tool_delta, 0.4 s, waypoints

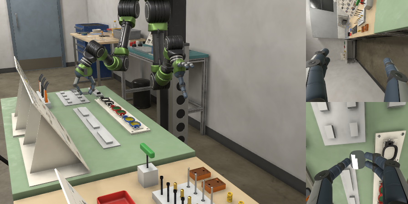R -372 474 1728, -1 100 0, 90 1 43, 32, tips 0 -24 145, 12 25 147, -12 25 146. L 141 343 1397, 23 31 -92, -8 95 30, 126, tips 0 75 145, 12 -74 147, -12 -74 147. Base. Camera 1429, -1 30 95, 100 2 0

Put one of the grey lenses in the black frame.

R438584506499500500485t500509498i500491498m500492498 L500500500500500500500i500500500m500500500 B500500500
